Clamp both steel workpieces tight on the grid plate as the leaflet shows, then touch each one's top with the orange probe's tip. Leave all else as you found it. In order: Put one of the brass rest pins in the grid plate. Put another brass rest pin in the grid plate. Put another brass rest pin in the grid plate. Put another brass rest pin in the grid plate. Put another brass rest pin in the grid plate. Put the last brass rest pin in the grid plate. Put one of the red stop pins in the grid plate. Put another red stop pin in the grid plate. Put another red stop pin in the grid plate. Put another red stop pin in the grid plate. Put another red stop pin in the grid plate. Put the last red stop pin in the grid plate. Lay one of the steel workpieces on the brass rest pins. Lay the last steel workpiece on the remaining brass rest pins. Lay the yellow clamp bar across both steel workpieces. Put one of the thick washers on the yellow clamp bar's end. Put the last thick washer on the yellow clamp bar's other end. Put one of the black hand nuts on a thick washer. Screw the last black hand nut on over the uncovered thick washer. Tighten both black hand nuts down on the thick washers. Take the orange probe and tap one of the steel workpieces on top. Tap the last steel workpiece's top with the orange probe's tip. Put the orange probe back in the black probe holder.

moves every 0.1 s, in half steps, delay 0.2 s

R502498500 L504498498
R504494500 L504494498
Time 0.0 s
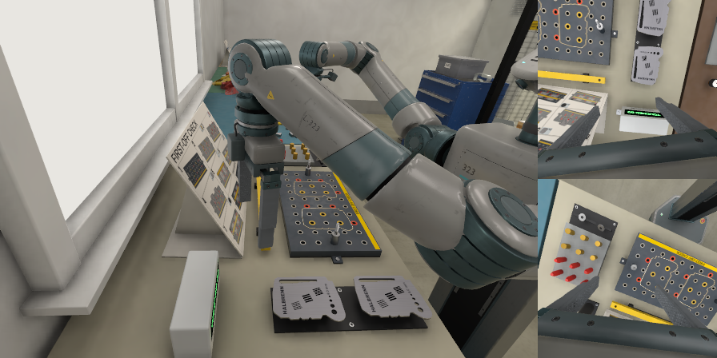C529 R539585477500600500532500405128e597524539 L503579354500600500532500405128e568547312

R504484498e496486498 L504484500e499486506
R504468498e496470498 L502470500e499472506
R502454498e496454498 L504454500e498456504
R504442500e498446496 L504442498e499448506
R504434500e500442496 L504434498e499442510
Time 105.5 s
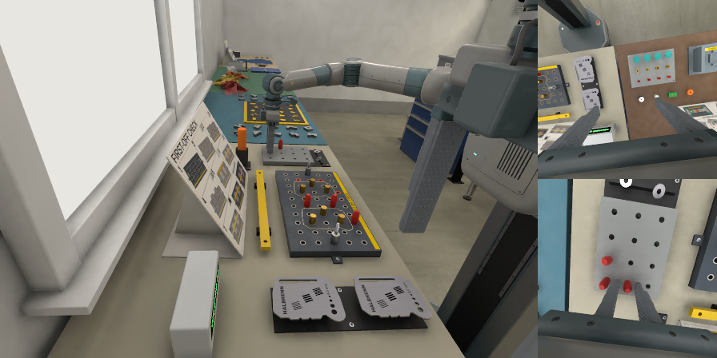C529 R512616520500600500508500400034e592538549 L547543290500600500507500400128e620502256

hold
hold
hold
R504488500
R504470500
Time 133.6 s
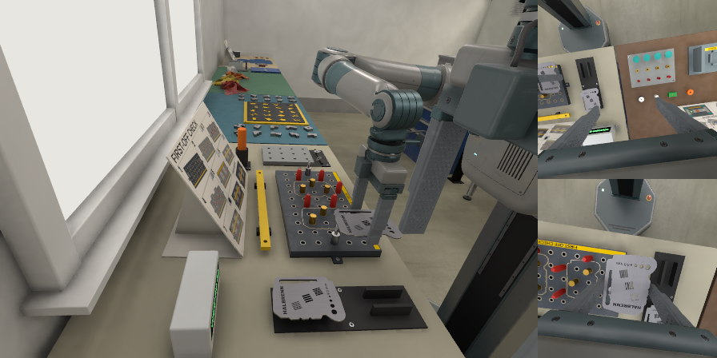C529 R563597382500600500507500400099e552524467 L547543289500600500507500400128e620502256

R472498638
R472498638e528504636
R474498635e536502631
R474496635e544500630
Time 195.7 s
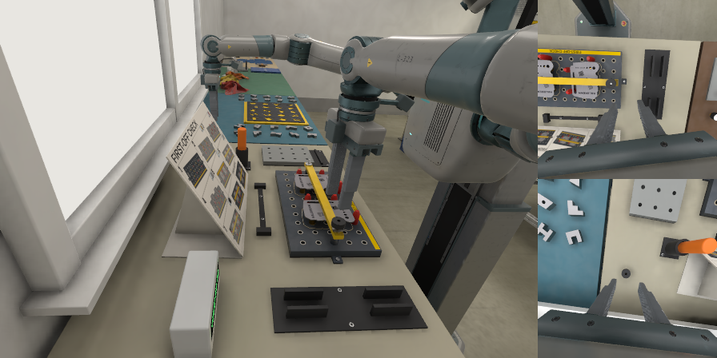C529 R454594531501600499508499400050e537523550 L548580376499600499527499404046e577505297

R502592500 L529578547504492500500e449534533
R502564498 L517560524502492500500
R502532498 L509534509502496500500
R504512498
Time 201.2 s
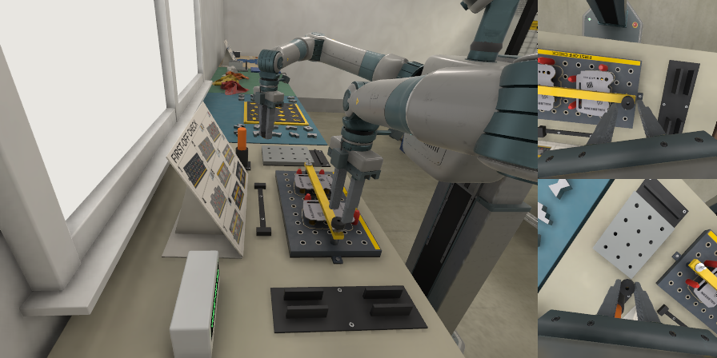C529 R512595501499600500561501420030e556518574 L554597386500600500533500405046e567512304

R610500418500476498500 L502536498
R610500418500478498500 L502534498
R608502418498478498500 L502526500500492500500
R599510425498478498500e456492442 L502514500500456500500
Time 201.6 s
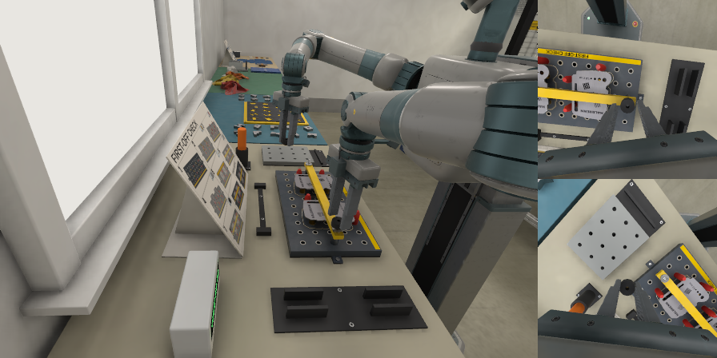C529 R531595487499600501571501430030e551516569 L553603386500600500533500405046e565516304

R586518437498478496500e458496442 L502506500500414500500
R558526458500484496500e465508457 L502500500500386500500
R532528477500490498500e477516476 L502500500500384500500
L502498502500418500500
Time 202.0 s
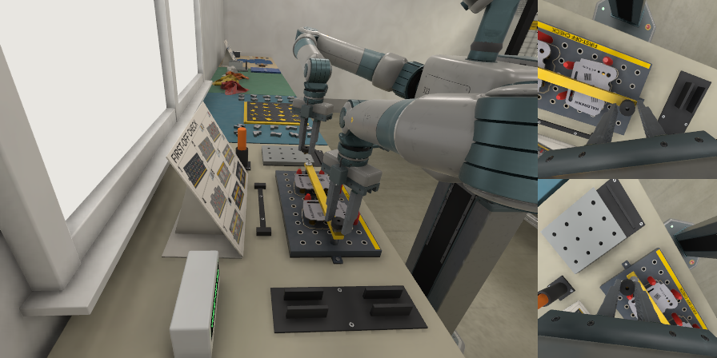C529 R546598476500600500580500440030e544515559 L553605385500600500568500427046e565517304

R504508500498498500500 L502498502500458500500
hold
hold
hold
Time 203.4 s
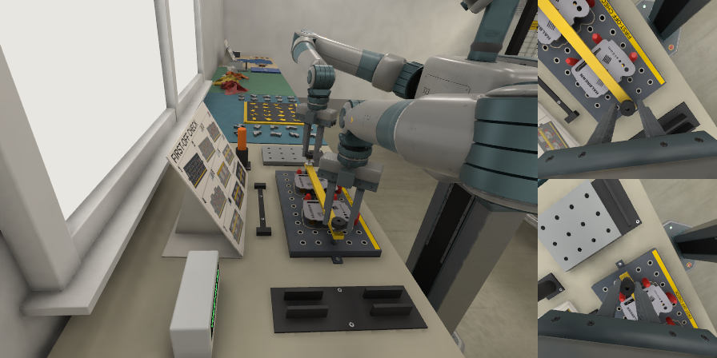C529 R547601475500600499581500441030e543517558 L553605385500600500590500456046e565517304

R502506502
R502508500
R502510500
R502512500
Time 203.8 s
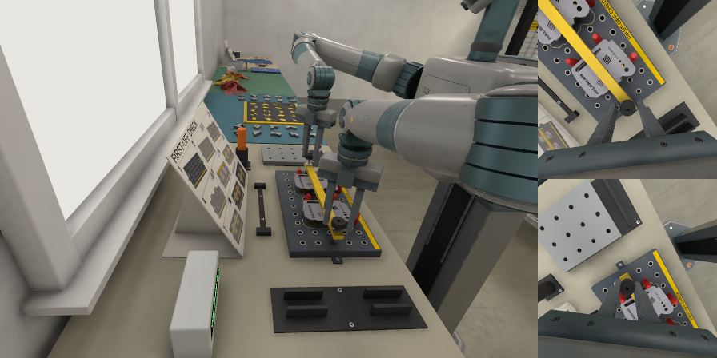C529 R547602475500600499581499441030e543518558 L553605385500600500590500456046e565517304

R502512500
R502512500
R502510500
hold
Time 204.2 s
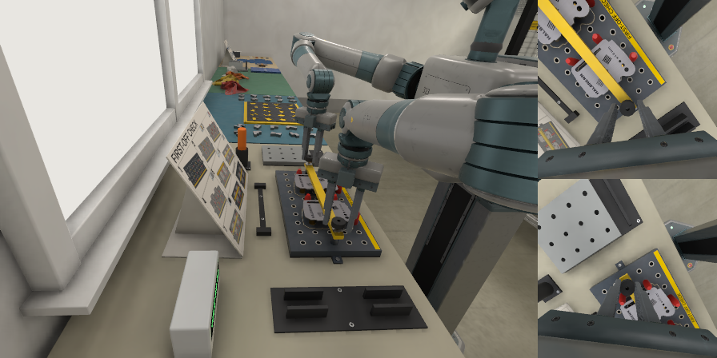C529 R547604475500600499581499441030e542519558 L553605385500600500590500456046e565517304

hold
hold
L502500500500500500460
L502498500500500500460
L502498500500500500460
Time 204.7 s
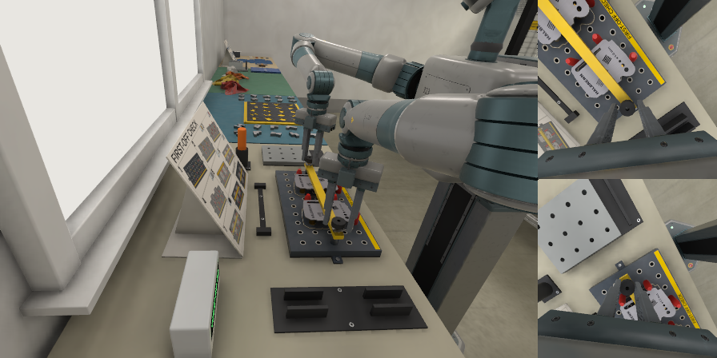C529 R547605475500600500581500441030e542520558 L553605385500600500590500456046e565517304

hold
R502502500500522500500 L502498502500522502500
R502502500500564500500 L502498502500564502500e498494504
R502502500500602500500 L502498500500602500500
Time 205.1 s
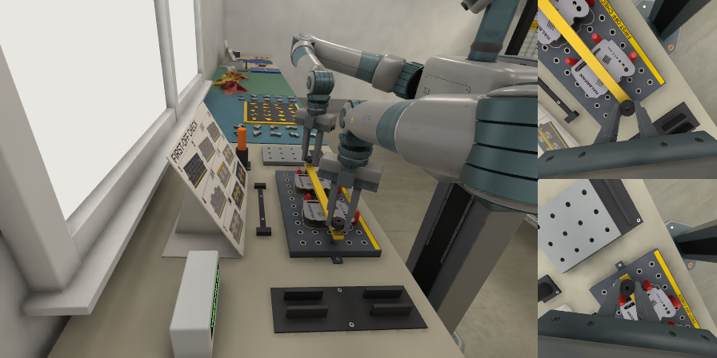C529 R547605475500600500581500441030e542520558 L554605385500600500590500456031e565517304

R502502500500622500500e498502498 L502498500500620500500
R500502502500628500500 L502498500500624500500
R500502502500630500500e500500500 L502498500500626500500
R500502502500630500500 L502498500500626500500
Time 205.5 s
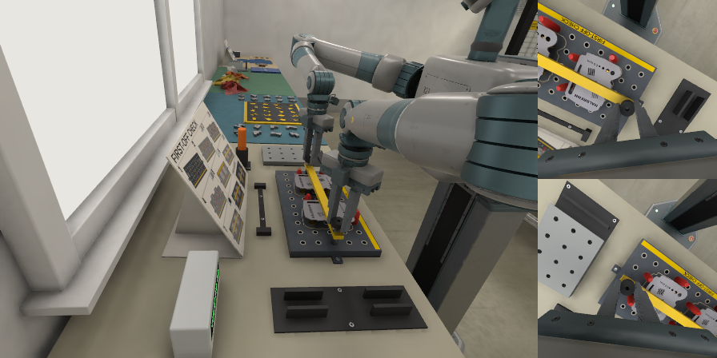C529 R547605475500600500534500406030e542520558 L554605385500600500549500413031e565517304

R500502502500630500500e500500498 L502498500500626500500
R500502502500630500500 L502498500500626502500
R500502502500630500500e500502500 L502498500500626502500e500498504
R500502502500628500500 L502498500500626502500
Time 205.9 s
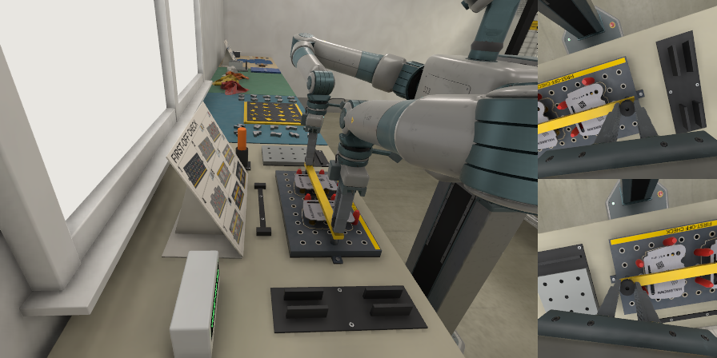C529 R547605475500600500456500410030e542520558 L554605386500600500474500404031e565517304

R502502502500628500500e500502500 L502498500500626500500
R502502502500630500500 L502498500500626500500
R502502502500630500500e500502500 L502498500500626500500e500500500
R502502502500630500500 L502498500500626502500
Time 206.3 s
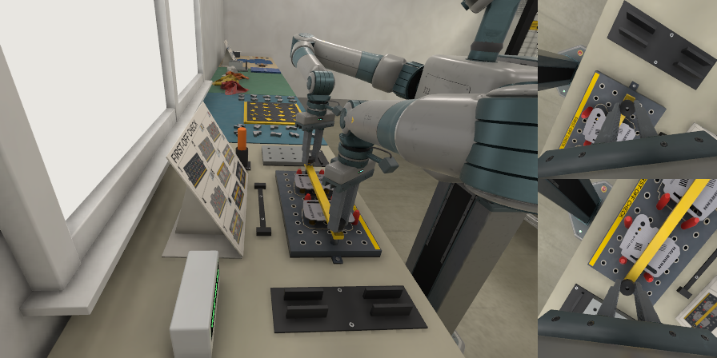C529 R547605475500600500406500467030e542520558 L554605386500600500414500450031e565517304

R502502502500630500500e500500502 L502498500500626502500
R502504502500630500500 L502498500500626500500
R502504502500628500500 L502498500500626500500e498496504
R502504502500628500500 L502498500500626500500
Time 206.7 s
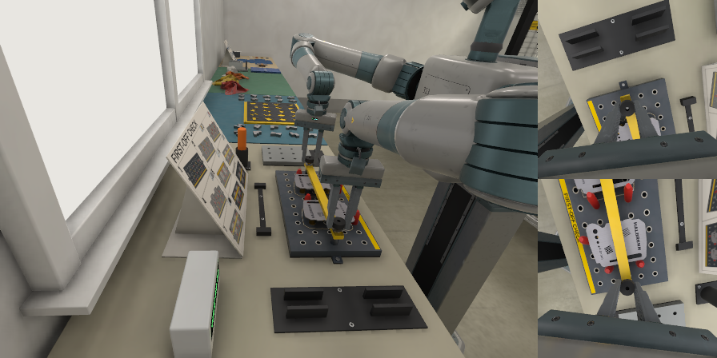C529 R547605475500600500410500545030e542520558 L554605386500600500403500525031e565517304

R502504502500630500500e500500502 L502498500500626502500
R502504502500630500500 L500498500500626502500
R502504502500630500500 L500498500500626500500
R502504502500630500500e500504502 L500498500500626500500e498500500
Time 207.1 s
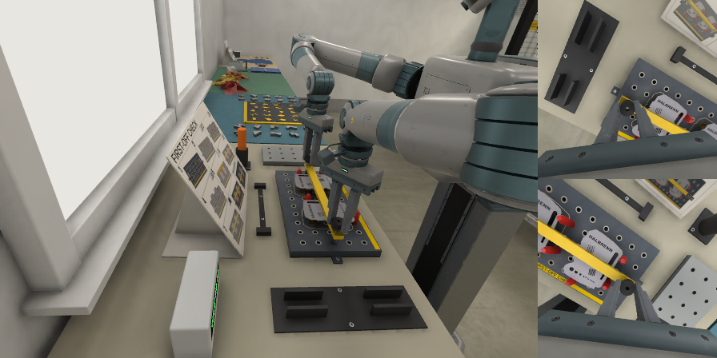C529 R547605475500600500469500595030e542520558 L554605386500600500449500586031e565517304

R502504502500630500500 L500498500500626502500
R502504502500628500500 L500500500500626502500
R502504502500628500500e500504500 L500500500500626500500e500498498
R502504502500606500500 L500500500500626500500
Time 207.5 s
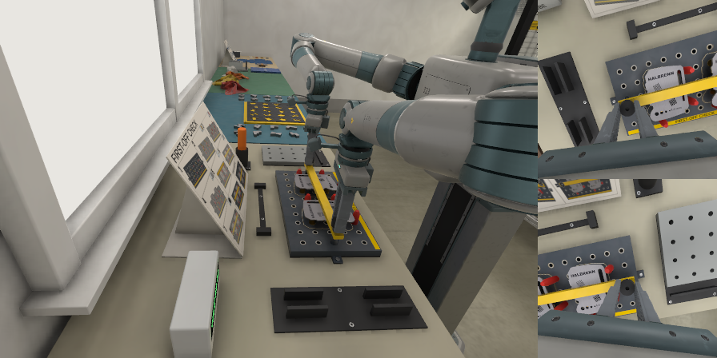C529 R547605475500600500545500589030e542520558 L554605385500600500524500597031e565517304

R502504500500564500500 L502500500500626500500
L502500500500602500500
L502498500500562500500
hold
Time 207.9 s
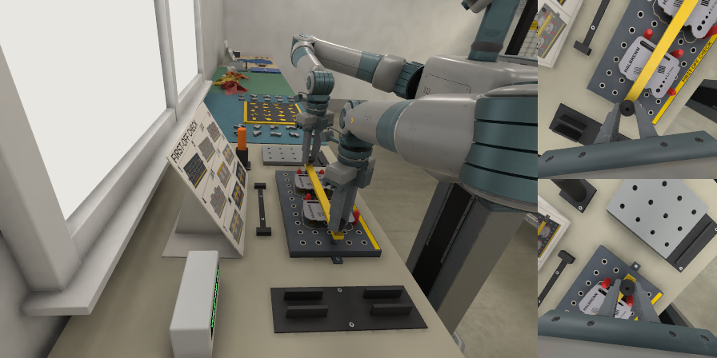C529 R547605475500600500586500552030e542520558 L554605385500600500585500553031e565518304

hold
hold
hold
R502504502500502500512 L502498500500500500511
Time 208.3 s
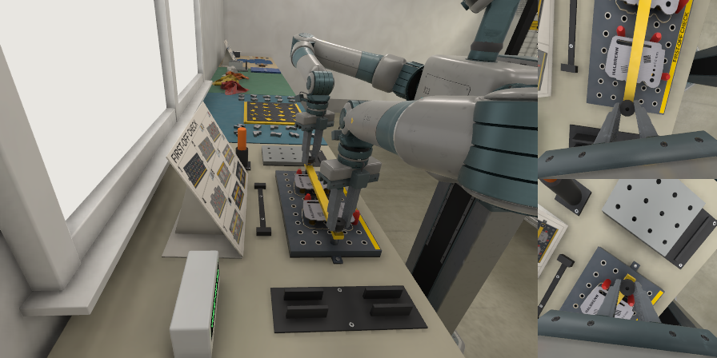C529 R547605475500600500586500551030e542520558 L554605385500600500593500537031e565518304

hold
R502502500
hold
R502496500500476500500 L502500502500476500500
R502498500500434500500e500498500 L502500502500434500500e498496500
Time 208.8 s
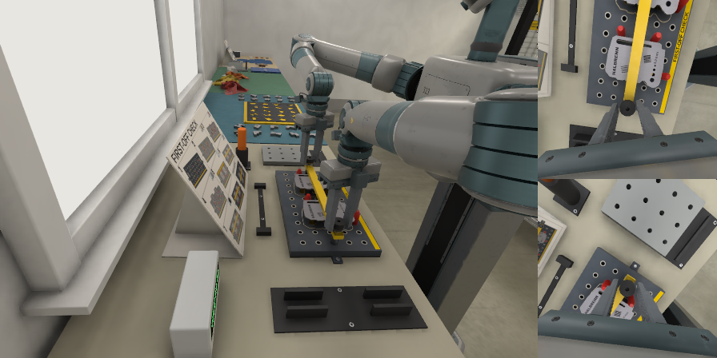C529 R547606475500600500587500550042e542520558 L554605385500600500593500537042e565518304

R502498500500398500500 L502500502500398500500
R502500500500380500500 L500498500500380502500
R502500500498374500500e502498502 L502498500500374502500
R502498500498372500500 L502498500500374500500e500500500
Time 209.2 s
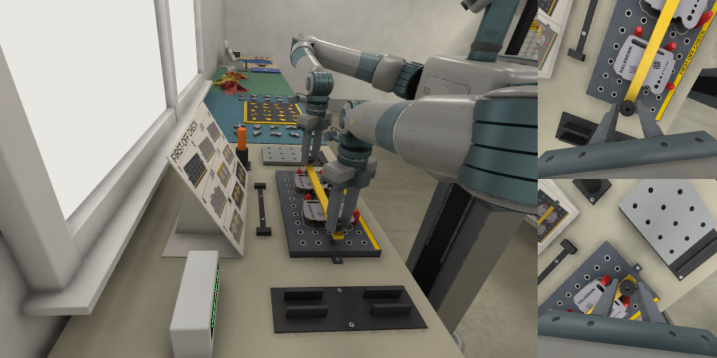C529 R547606475501600500559500581042e542520558 L554605386500600500570500572042e565517304

R502498502498374500500 L502498500500374500500
R502498502500374502500 L502498500500374500500
R502500502500374502500 L502500502500372500500e498500502
R502498500500372500500 L502500502500372500500
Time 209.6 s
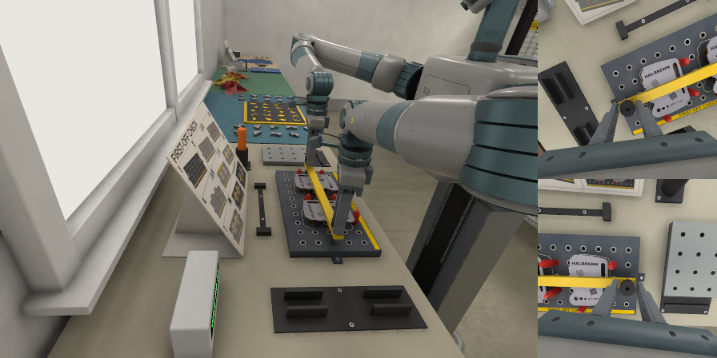C529 R547606475501600500485500599042e542520558 L553605385500600500499500600042e565517304

R502498500500372500500e500498500 L502498500500374500500
R502498500500374500500 L502498500500374500500
R502498500500374500500 L502498500500374500500e498498502
R502500500500374500500 L502500500500372500500
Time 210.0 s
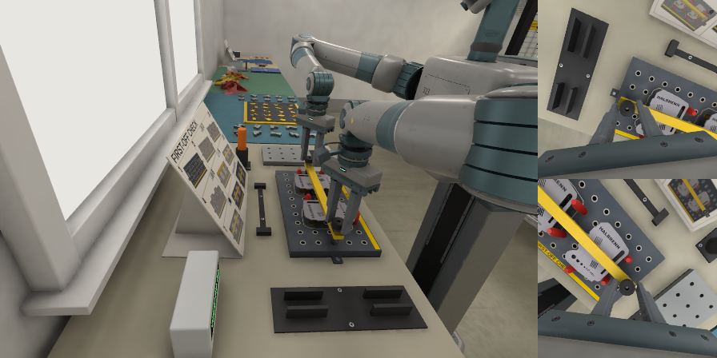C529 R547606475500600500419500559042e542520558 L553605385500600500429500570042e565517304

R502500500500372500500e498502500 L502500502500372500500
R502500500498372500500 L502500502500372500500
R502498500500372500500e500496502 L502498500500374500500
R502498500500374500500 L502498500500374500500e500500500
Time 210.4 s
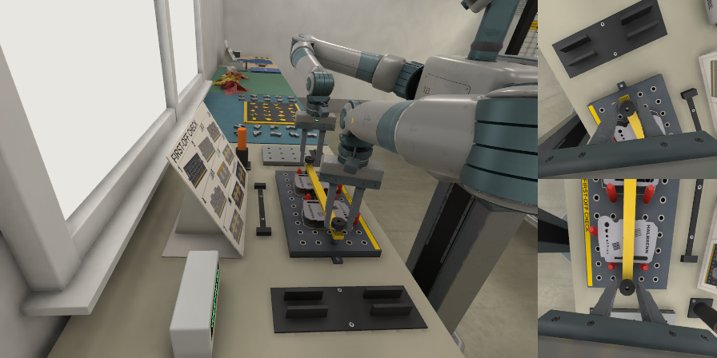C529 R547606475500600500401500485042e542520558 L554605386500600500400500499042e565517304

R502498500500374500500 L502498500500374500500
R502498500500374500500 L502498500500374500500
R502500502500374500500e500502502 L502498500500374500500e498498502
R502498502500374500500 L502498500500372500500
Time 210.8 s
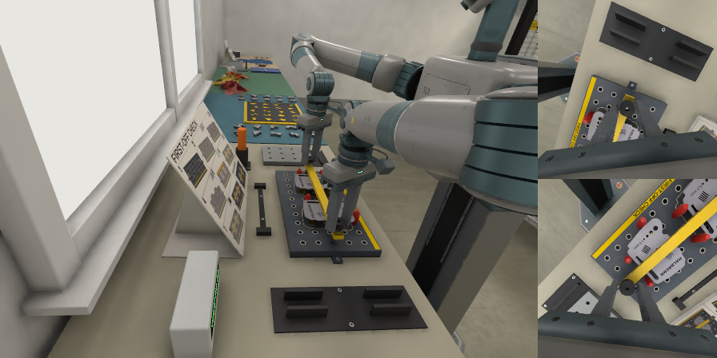C529 R547606475500600500441500419042e542520558 L554605385500600500430500429042e565518304

R502498500500372500500 L502498502500372500500
R502498500500372500500e500500500 L502500502500372500500e496500504
R502500500500372500500 L502500500500374500500
R502498500500374500500e500494500 L502498500500374500500
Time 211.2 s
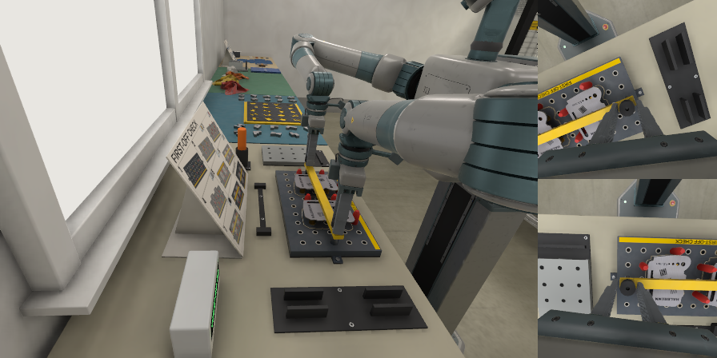C529 R547606475500600500515500401042e542520558 L554605386500600500501500400042e564517304

R502498500500374500500 L502498500502374500500
R502498500500374502500 L502498500500372500500e500502498
R502498500500396500500 L502498500500396500500
R502498502500438500500 L502498502500438500500
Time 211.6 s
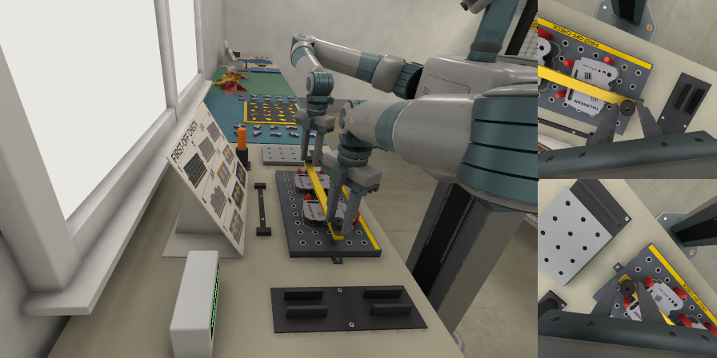C529 R547606475500600500581500441042e542520558 L553605385500600500571500430042e565517304

R502500502
hold
R502498500500500500460 L504498500500500502460
R502498500500500500460 L502500500500500500460
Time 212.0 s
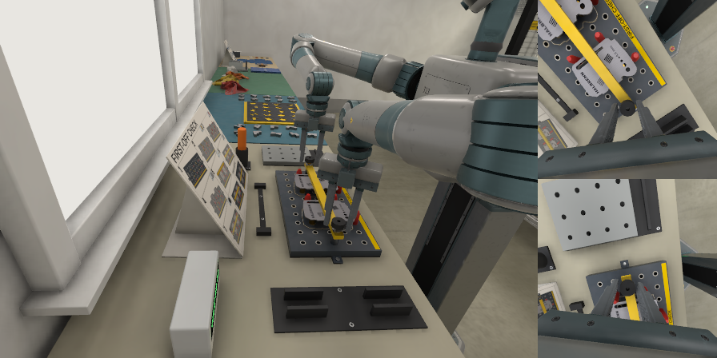C529 R547606475501600500597499474042e542520558 L553605386500600500592500461042e565517304

R502498500500500502469 L502500500500500500461
hold
R502498500500524500500 L502500500500524500500
R502498500500566500500e500498500 L502500500500566500500e500498500
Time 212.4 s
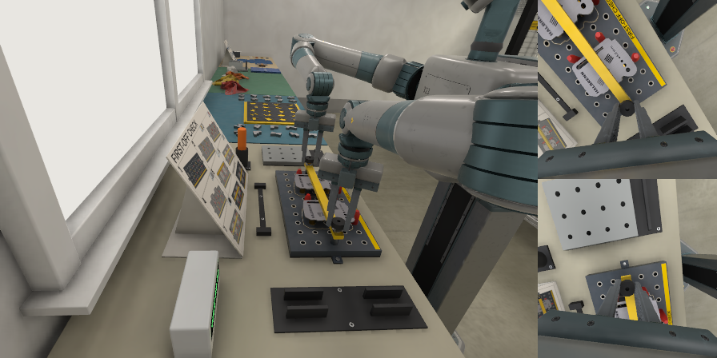C529 R547606475500600500597500474030e542520558 L554605386500600500592500461031e565517304

R502498500500602500500 L502500500500602500500
R500498500500620500500e500500498 L502500500500622500500
R500498500500626500500 L502500500500626500500
R500498500500628500500e500500498 L502500500500626500500
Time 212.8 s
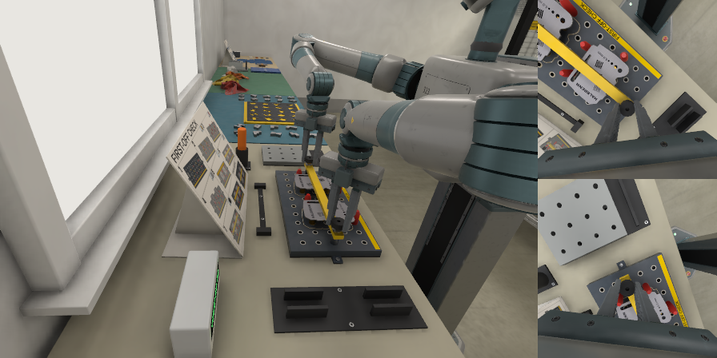C529 R547606475500600500578500437030e542520558 L554605386500600500568500427031e565517304

R500498500500628500500 L502500500500626500500
R500498500500628500500e500498498 L502500500500628500500e500498502
R500498502500628500500 L502500500500628500500
R500498502500626500500 L502500500500628500500
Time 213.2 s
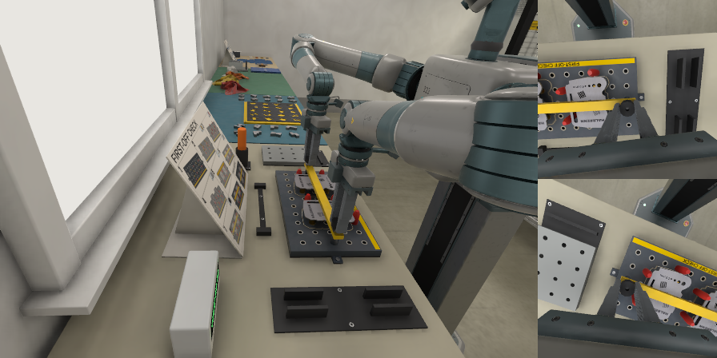C529 R547606475500600500511500401030e542520558 L554605386500600500497500400031e565518304

R500498502502626500500e498502498 L502500500500626500500
R500498502502628500500 L502500500500626502500
R500498502500628500500e500496498 L502500500500628502500e500498504
R500498502500628500500 L502500500500628502500
